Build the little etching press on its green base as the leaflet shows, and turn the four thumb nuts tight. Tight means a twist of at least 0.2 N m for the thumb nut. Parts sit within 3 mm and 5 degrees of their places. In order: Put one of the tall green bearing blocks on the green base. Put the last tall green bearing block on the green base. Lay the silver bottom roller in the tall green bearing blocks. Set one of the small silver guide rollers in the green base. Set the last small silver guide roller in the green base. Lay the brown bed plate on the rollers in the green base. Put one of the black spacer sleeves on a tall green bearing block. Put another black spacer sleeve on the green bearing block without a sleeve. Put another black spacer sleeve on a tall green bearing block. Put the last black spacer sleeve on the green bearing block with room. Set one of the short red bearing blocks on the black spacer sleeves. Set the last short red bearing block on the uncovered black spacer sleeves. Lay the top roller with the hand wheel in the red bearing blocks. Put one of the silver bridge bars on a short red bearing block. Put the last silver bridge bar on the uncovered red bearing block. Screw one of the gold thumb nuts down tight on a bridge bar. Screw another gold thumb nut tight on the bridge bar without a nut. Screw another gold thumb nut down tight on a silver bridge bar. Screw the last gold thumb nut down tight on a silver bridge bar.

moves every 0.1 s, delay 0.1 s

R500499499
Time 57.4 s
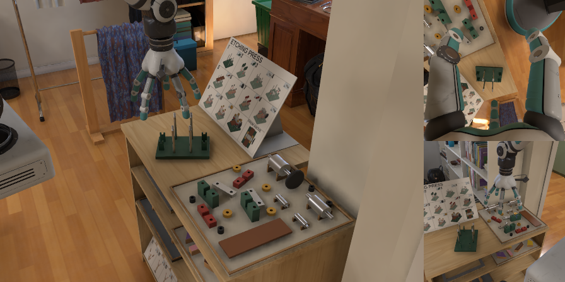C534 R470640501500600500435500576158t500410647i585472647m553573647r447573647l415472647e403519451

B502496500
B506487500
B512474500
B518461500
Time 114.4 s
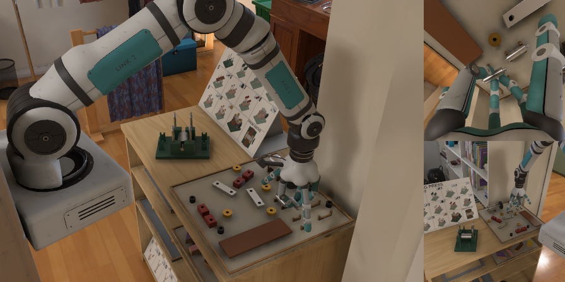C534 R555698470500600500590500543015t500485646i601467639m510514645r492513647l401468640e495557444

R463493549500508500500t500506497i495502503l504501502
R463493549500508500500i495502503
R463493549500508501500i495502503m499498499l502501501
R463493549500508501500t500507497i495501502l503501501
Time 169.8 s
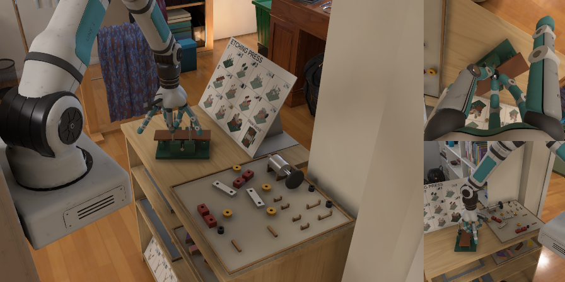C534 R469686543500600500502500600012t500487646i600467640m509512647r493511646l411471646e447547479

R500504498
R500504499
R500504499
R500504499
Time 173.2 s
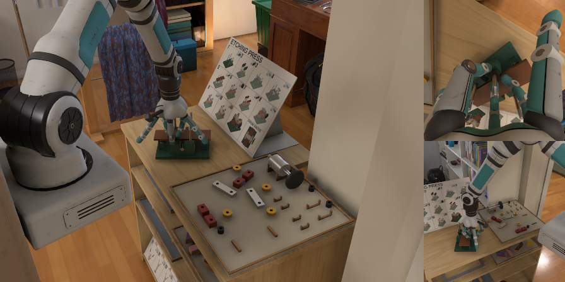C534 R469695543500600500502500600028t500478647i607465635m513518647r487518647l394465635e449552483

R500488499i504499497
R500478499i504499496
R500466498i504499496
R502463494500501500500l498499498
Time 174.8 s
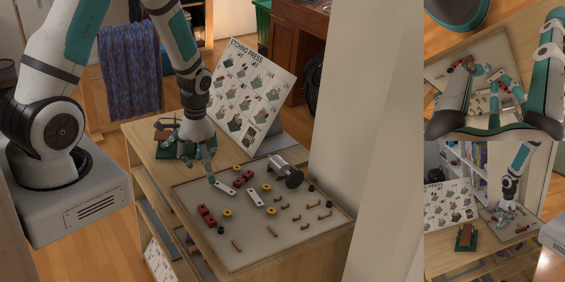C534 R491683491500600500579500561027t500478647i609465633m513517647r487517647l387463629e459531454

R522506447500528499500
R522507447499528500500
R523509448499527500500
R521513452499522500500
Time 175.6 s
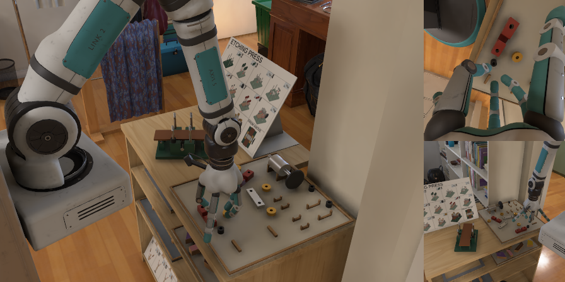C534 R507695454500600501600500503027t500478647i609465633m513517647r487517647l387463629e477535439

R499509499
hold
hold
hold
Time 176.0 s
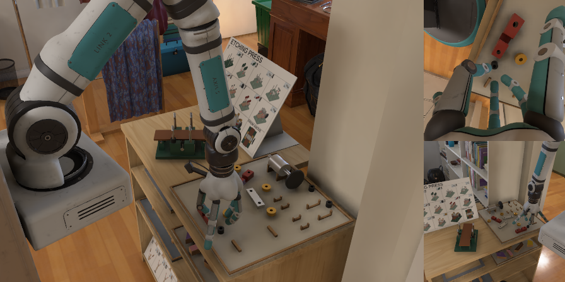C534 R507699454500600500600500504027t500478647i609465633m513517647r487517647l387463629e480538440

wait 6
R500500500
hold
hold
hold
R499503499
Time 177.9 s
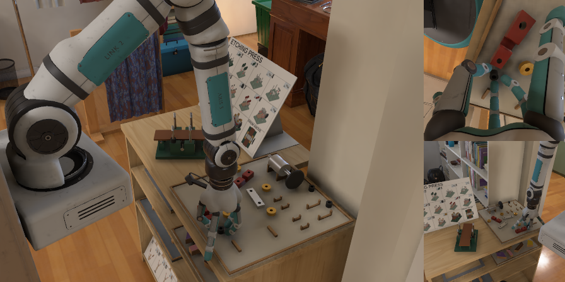C534 R507709454500600500600500504027t500478647i609465633m513517647r487517647l387463629e487547444

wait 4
Rt500505500m498497500r502497500
Rt500506500m497496500r503496500
Rt500506500m497496500r503496500
Rt500506500m496495500r503495500
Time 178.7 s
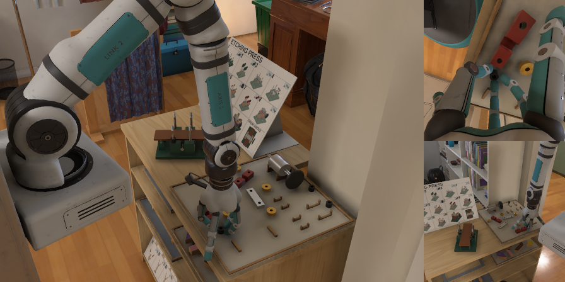C534 R507709454500600500600500504020t500483647i609465633m511515647r489515647l387463629e487546444

Rt500506500m496495500r503495500
Rt500503499m496495499r501499499
Rt500505497m498497498r503496498
Rt500511493i501499499m495493494r506492494l503501502
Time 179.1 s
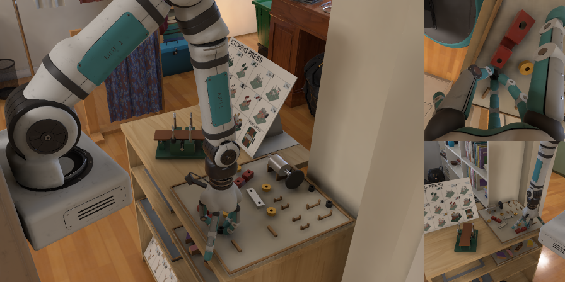C534 R507709454500600500600500504014t500485648i609465633m509512648r490513647l387463629e487546444

Rt500516490i498500502m492489492r509488492l506502505
Rt500513493i495501504m493491494r507490494l506502505
R500496499t500512493i494502505r506490494l506502505
R500490499i494502505l506502505
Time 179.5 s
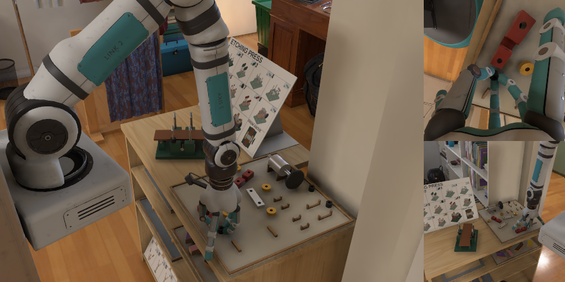C534 R507709454500600500600500504012t500487647i606465635m509511647r491513647l392465634e487546444

R498483503i495502504l506502505
R496477510m493491494l506502504
R492475521r507489493l506502504
R487476534500501500500t500513493l506502504
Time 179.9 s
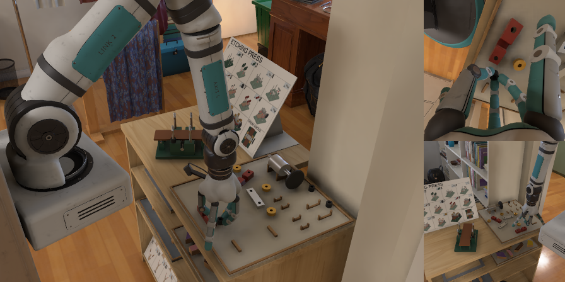C534 R505700459500600500600500504012t500487647i600467640m508511647r491513647l401468640e480539444

R483479545l507502504
R482482551t500514492m492490493r508488492
R481483554t500515491m491489492r509487492
R480484554t500516490m491488491r509486491l503501502
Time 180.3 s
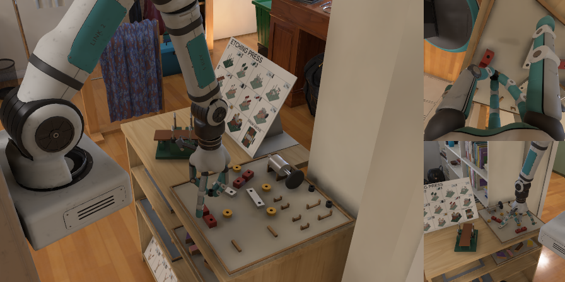C534 R499693477501600500600499503012t500487647i600468640m508511647r491513647l407469643e471536450

R481484554l503501501
R481484553500501501500
R481484553
R481485553i499500500m491489492l501501500
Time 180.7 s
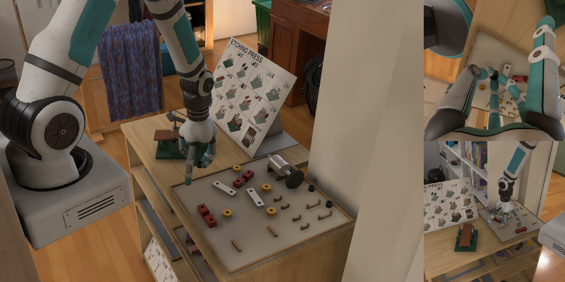C534 R491686500500600499600500502012t500487647i600468640m508511646r491512647l410471645e461535459

R481485554
R481484554
R480484553501501500500i496501502
R481484553i495502503
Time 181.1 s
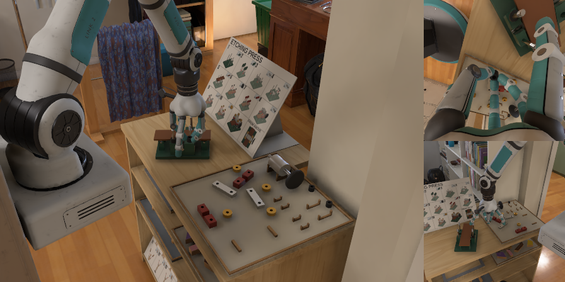C534 R481679527500600499600500501012t500487647i598468641m508511646r491512647l411471645e452538468

R481484553
R481484553i495502502
R481486551
R482490548i497501501
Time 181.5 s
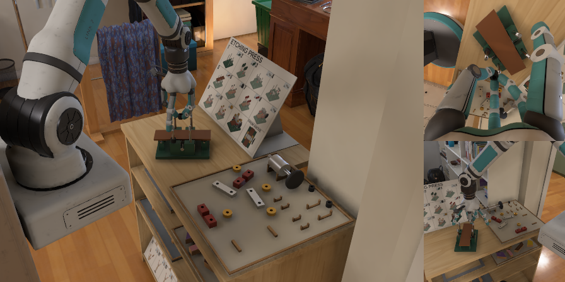C534 R474673547500600499600500501012t500487647i592470644m508511646r491512647l411471645e448542474

R485497539i497501501m490490492
R490505528
R494512517
R498516507
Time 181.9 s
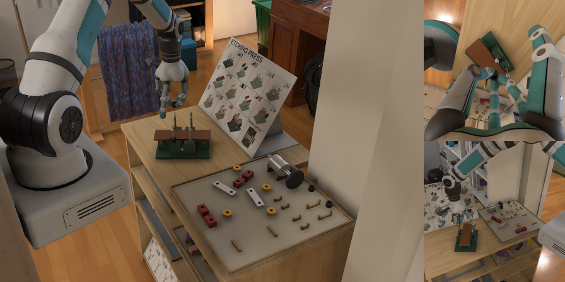C534 R469674563500600499600500501012t500487647i589471645m508511646r491512647l411471645e446550482

R499514501
R500507498
hold
hold
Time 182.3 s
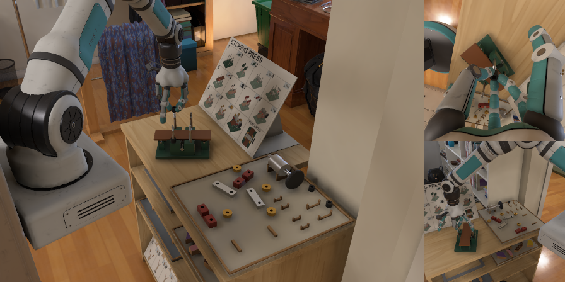C534 R468679564500600499600500501012t500487647i589471645m508511646r491512647l411471645e446554485

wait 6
R500498498
hold
hold
Rt500515491m491489492r509486490
hold
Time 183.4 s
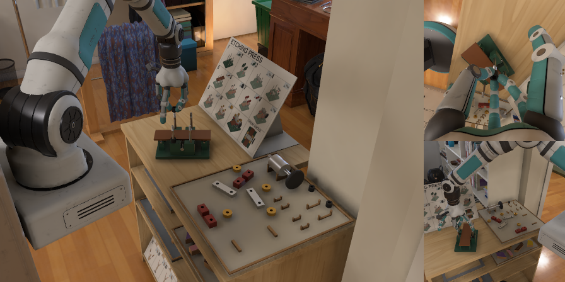C534 R468678564500600500600500501012t500487647i589471645m508511646r491512647l411471645e446554485

hold
R499500500500501500500
R499501501
R500502500
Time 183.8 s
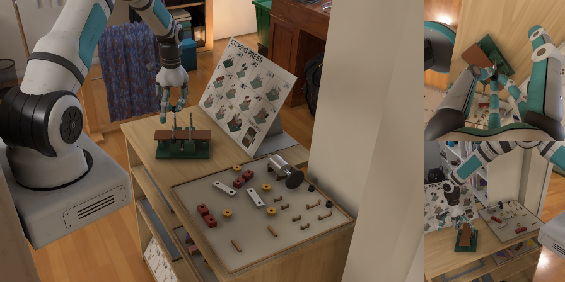C534 R468679564500600499600500500012t500487647i589471645m508511646r491512647l411471645e446555485

R500504498
R500505498
R500505498
R500504499501500500500
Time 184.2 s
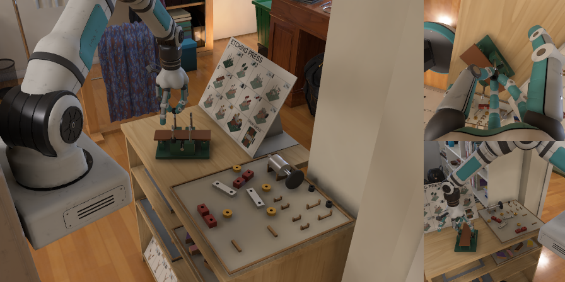C534 R468681564500600499600500500012t500487647i589471645m508511646r491512647l411471645e446556486

R500504499
R500504499
R500504499
R500504499
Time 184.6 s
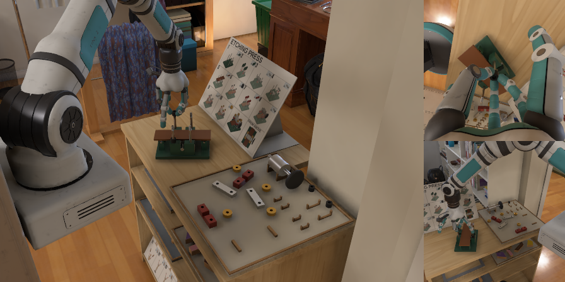C534 R468683564500600500600500500012t500487647i589471645m508511646r491512647l411471645e446557487

R500504498
R501503498
hold
R500499498
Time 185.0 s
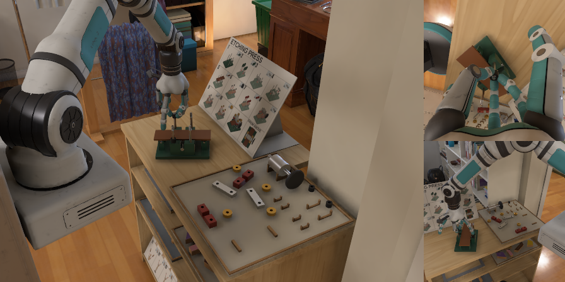C534 R468685564500600500600500500012t500487647i589471645m508511646r491512646l411471645e447558487

R499499497
R498499498
R497499500
R499499501
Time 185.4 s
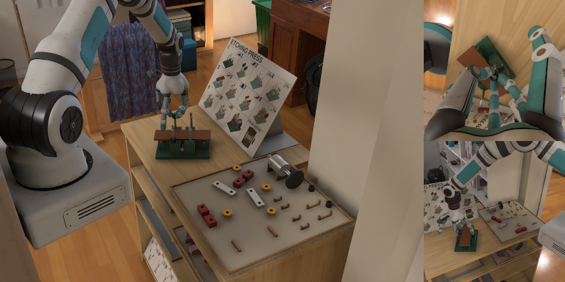C534 R468685564500600500600500500012t500487647i589471645m508511646r491512647l411471645e446558487

R501499501
R501499500
R500500498
R500501498
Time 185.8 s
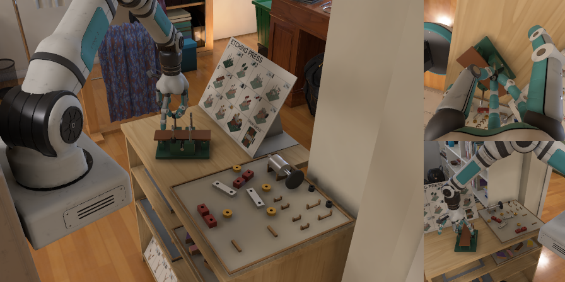C534 R468685564500600500600500500012t500487647i589471645m508511646r491512647l411471645e447558487

R500503498
R500504498
R500504499
R500504499
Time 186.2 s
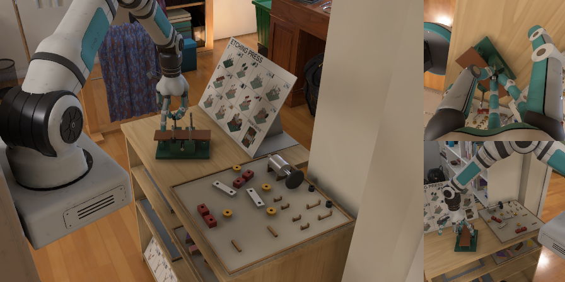C534 R468687564500600500600500500012t500487647i589471645m508511646r491512647l411471645e447559488

R500504499
R500504498t499516491m492490493r510486490
R500504498
R500504499
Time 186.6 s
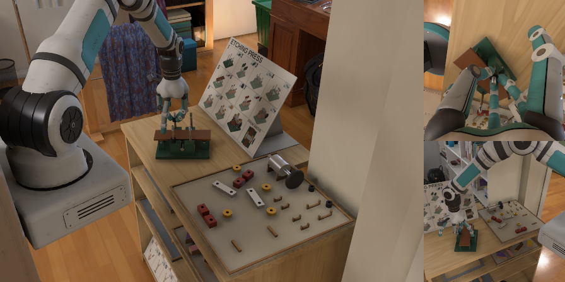C534 R468689564500600500600500500012t500487647i589471645m508511646r491512647l411471645e447561489

R500504499
R500504499
R500504499
R500504499
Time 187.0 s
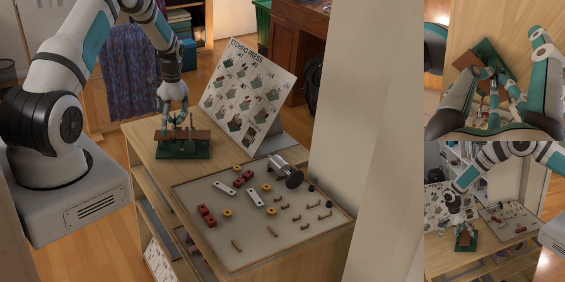C534 R468691564500600500600500500012t500487647i589471645m508511646r491512647l411471645e447562489

R500504499t499516490
R500504498
R500504498t499516490
R500505499t499516491
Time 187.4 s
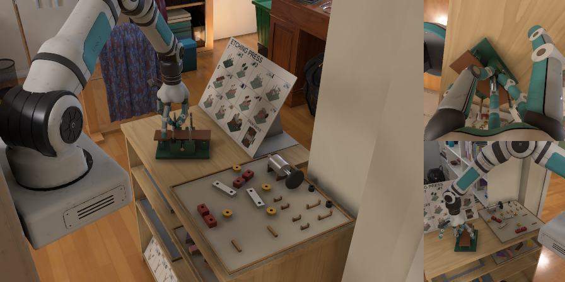C534 R468694564500600500600500500012t500487647i589471645m508511646r491512647l411471645e447563490

R500504499t499515491
Rt499515491
Rt499516491
Rt499516491
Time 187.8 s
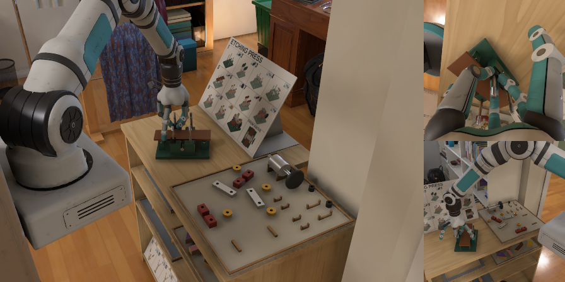C534 R468695564500600500600500500012t500487647i589471645m508511646r491512646l411471645e447564490

Rt499516491
Rt499516490
Rt499516490
Rt499512493m494493495r508489493
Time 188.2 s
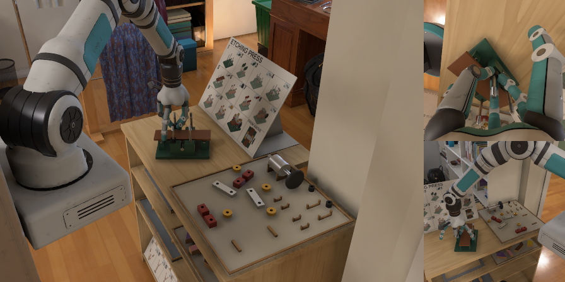C534 R468695564500600500600500500012t500487647i589471645m508511646r491512647l411471645e447564490

Rt500504498m498497498r503496498
Rt500499500m500501500r499500500
Rr499500500
Rt500499500m500501500r499501500
Rr500501499
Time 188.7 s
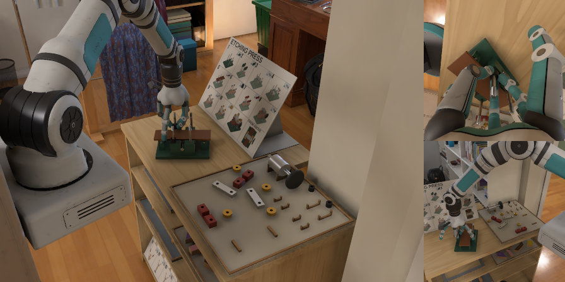C534 R468695564500600500600500500015t500485647i589471645m509512647r490513647l411471645e448564490

Rt500497499i503499499m502502499r499502499l497499499
Rt500494499i510497495m503504499r497504499l490497495
Rt500495499i513496493m503504500r498503500l484495491
Rt500498500i513496492m502502501l485495490
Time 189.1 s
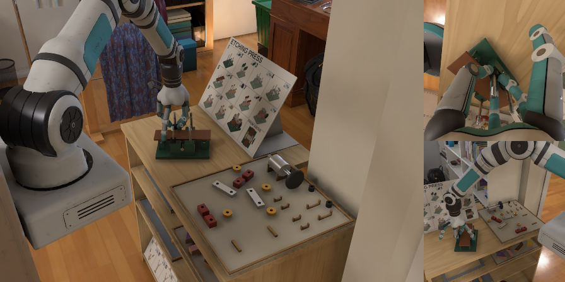C534 R468695564500600500600500500020t500482647i592470643m510514646r489515646l408470644e448564490

Ri512496491r500500501l487495490
Ri510496492l491497493
R500497499i508497494l494498495
R500491499l497499497
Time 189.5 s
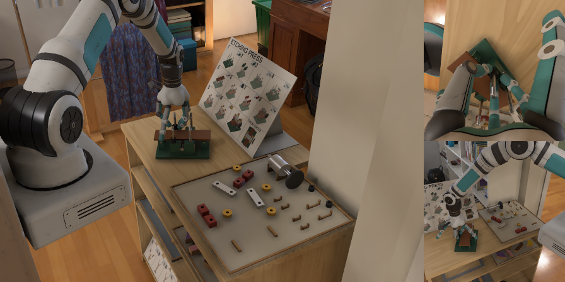C534 R468695564500600500600500500024t500480647i608465633m512516647r488517647l389464631e447564490

R500483499i503499498
R500471498l498499498
R501463497l498499498
R508466493500499500500i501500499
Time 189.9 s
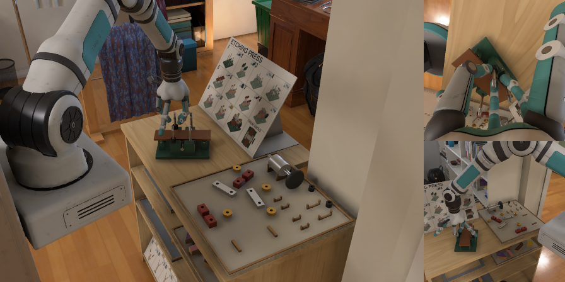C534 R468686564500600500600500500024t500480647i612464630m512516647r488516647l391464633e447557487

R517476486500498500500l496499496
R530486477500496500500l496499496
R541493469501494499500i502499498
R547500464502491499500
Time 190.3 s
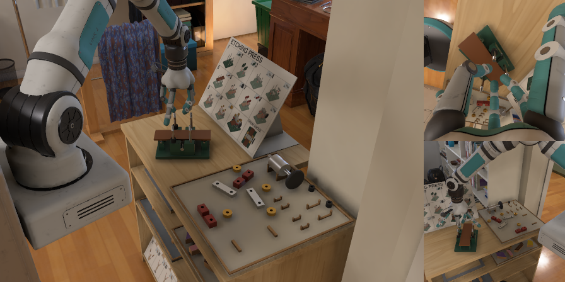C534 R478678557500600501600500505024t500480647i611464631m512516647r488516647l390464632e451550480

R549503462502489498500
R549504462502488497500i501500499
R548504462501488497500
R548504462501487497500
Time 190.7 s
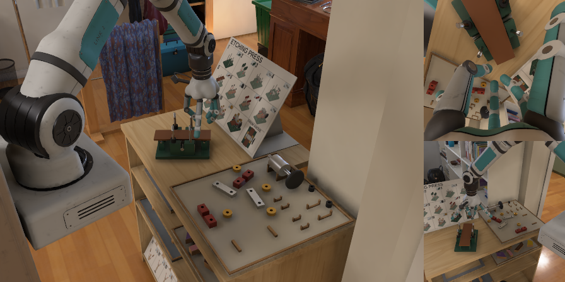C534 R499679542503600504598496521024t500480647i612463630m512516647r488516647l390464632e461547473

R549504462502487497500
R549504462502488497500i502499498
R549504462501488497500
R549504462501488497500
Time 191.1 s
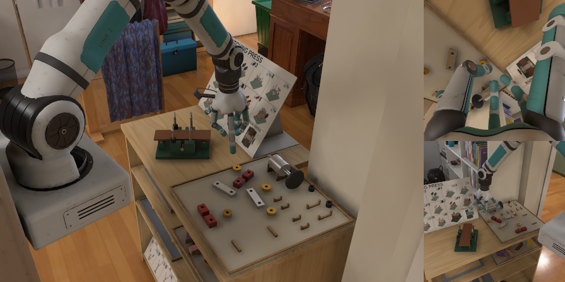C534 R517681528505600507593493537024t500480647i611464631m512516647r488516647l390464632e469546467

R549504462501488497500i501500499
R549504462501487496500
R549504462501487496500
R549505462501488496500
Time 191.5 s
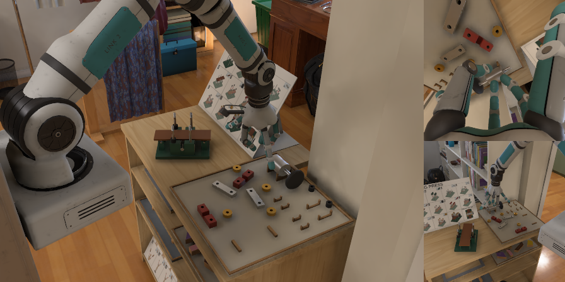C534 R541684510508599510582487555024t500480647i612464630m512516647r488516647l390464632e482549457

R549505463501488496500
R548504463501488496500
R548504462501488496500i502499498
R548506462501489497500
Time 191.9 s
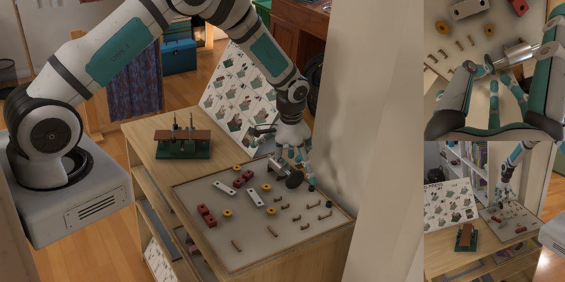C534 R559686497510599513572483567024t500480647i611464631m512516647r488516647l390464632e489553451

R547509464501491497500
R539513470500494497500
R529518477500497498500
R516521487
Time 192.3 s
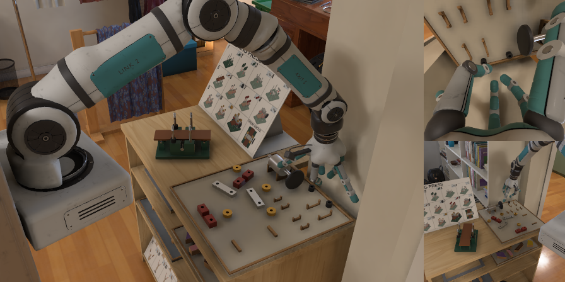C534 R579690482512598516562480576024t500480647i613463629m512516647r488516647l390464632e499562443

R505521495
R500513500500500499500
hold
hold
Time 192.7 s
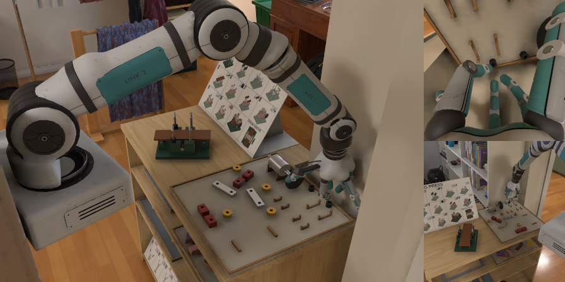C534 R584698479513598516561479577024t500480647i613463629m512516647r488516647l390464632e503570442

hold
hold
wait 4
R498499500
hold
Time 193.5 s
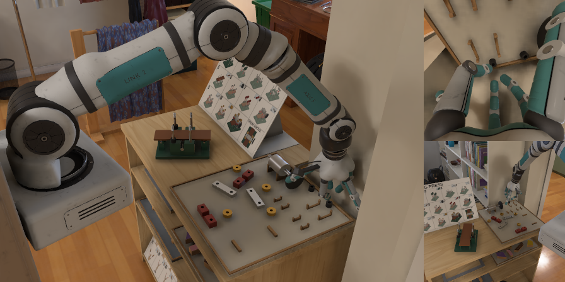C534 R583698479513598516561479577024t500480647i613463629m512516647r488516647l390464632e503570442

hold
hold
R500503499
R500508500
R499515500
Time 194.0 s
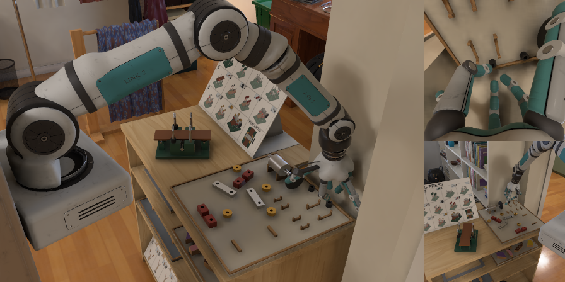C534 R583700479513598516561479577024t500480647i613463629m512516647r488516647l390464632e503571442

R498519500
R499518499
R499513499
R499507499
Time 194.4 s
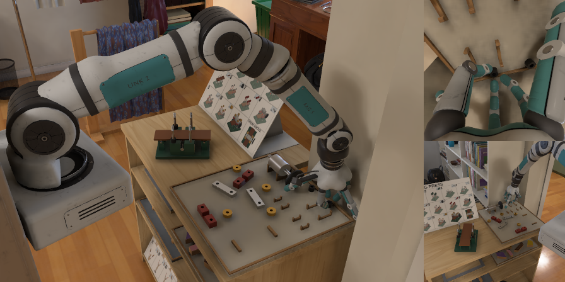C534 R583708479513598516561479577024t500480647i613463629m512516647r488516647l390464632e505576443

hold
hold
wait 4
R499498499499500500500
R498498498498500501500
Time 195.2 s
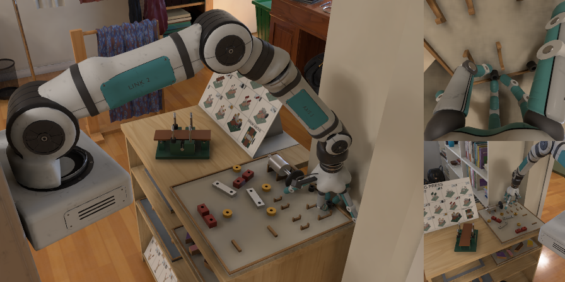C534 R583708479513598516561479577024t500480647i613463629m512516647r488516647l390464632e505577443

R497498498498500502500
R496499498498500502500
R497499497498500501500
R497499497498500501500
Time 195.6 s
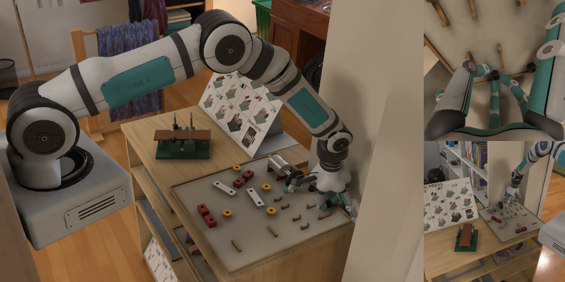C534 R582708478511599513561483577024t500480647i613463629m512516647r488516647l390464632e505577443

R497498497498501502500
R497498497498501502500
R497499497498500502500
R496499497498500502500
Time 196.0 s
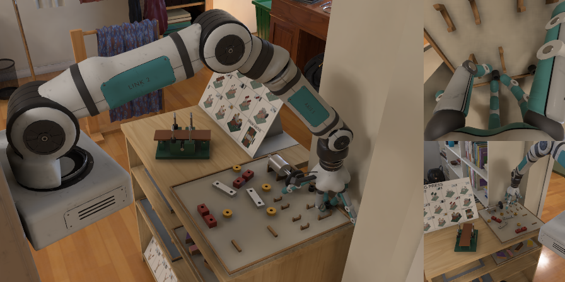C534 R581708477509599511562486577024t500480647i613463629m512516647r488516647l390464632e505577444

R497499499497500502500
R500498502496500503500
R501499502495500504500
R501500501496501503500
